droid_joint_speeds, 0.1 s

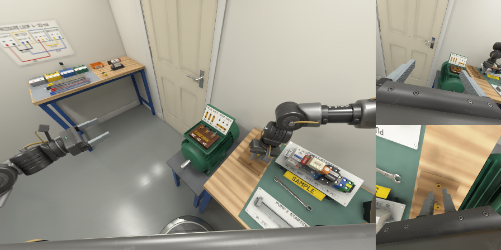R joints 98 52 -123 119 -64 -8 -10, 420 -359 75, 0 0 -100, 29 96 0, 21. L joints -9 50 20 120 -41 13 -119, 490 348 262, 71 -71 -7, -70 -71 5, 110. Torso joints 813. Camera 129 -4 658, 68 -3 -74, -4 -100 0

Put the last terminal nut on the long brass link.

[-0.03, -0.01, 0.00, -0.05, 0.02, 0.00, -0.04, 0.81, 0.01, 0.00, -0.01, 0.00, 0.00, -0.01, 0.00, 0.00, 0.000]
